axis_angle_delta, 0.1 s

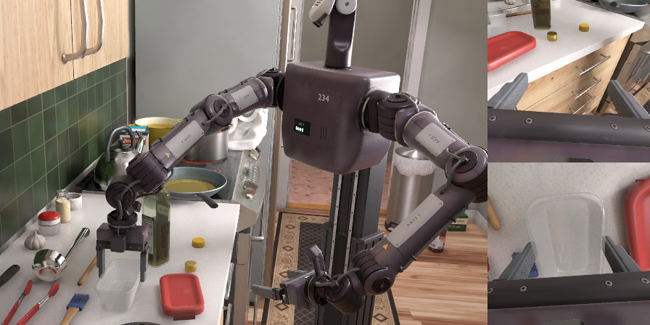R 671 -94 54, 3 2 -100, -70 72 -1, 89. L 407 160 61, 2 -96 -30, -100 -2 0, 110. Camera 1264 963 718, -65 -70 -30, -75 66 5

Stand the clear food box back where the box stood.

right position: 0.0 0.1 -0.2; rotation: 0.94 0.14 0.32 0.4; gripper: 11.0
left position: 0.1 0.0 0.0
